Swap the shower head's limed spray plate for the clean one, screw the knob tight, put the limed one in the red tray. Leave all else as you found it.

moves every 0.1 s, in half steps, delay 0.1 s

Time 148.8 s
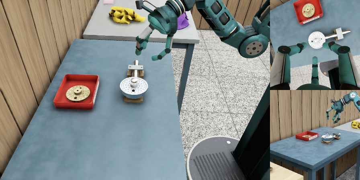C541 R513602421458591499571533562052t500466652i529517652m471517652e601595428

hold
hold
hold
hold
hold
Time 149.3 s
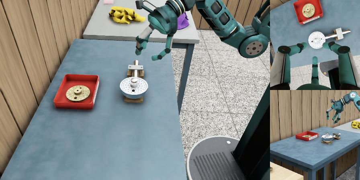C541 R513602421458591499571533562052t500466652i529517652m471517652e601595428

hold
hold
hold
hold
hold
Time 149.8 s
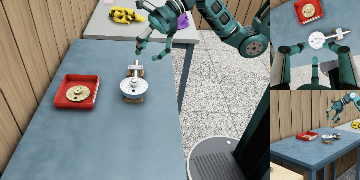C541 R513602421458591499571533562052t500466652i529517652m471517652e601595428

done
